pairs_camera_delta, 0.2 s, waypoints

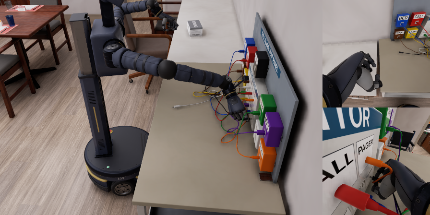R 424 63 1438, 53 80 29, -10 40 -91, 2, tips 17 34 107, 18 56 109, 6 45 62, -10 43 56, -22 42 51. L 65 -515 1995, 13 99 9, -98 14 -14, 13, tips 17 -27 107, 17 -67 107, 6 -43 74, -10 -40 66, -21 -39 59. Base. Camera 941, -4 -82 -57

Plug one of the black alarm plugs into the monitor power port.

R: position x=+4 y=+0 z=-1 rotation rx=+0.0 ry=+0.4 rz=+0.5 grip=-1 thumb thumb_x=+2 thumb_y=+10 thumb_z=-5 index index_x=+2 index_y=-10 index_z=-6 middle middle_x=+0 middle_y=-1 middle_z=+1 ring ring_x=+0 ring_y=+0 ring_z=+0 little little_x=+0 little_y=+0 little_z=+0 | L: position x=-1 y=-1 z=+1 grip=-1 thumb thumb_x=+0 thumb_y=+0 thumb_z=+0 index index_x=+0 index_y=+0 index_z=+0 middle middle_x=+1 middle_y=+1 middle_z=-1 little little_x=+0 little_y=+1 little_z=-1 | base forward=+0 left=+0 turn_left=+0.0
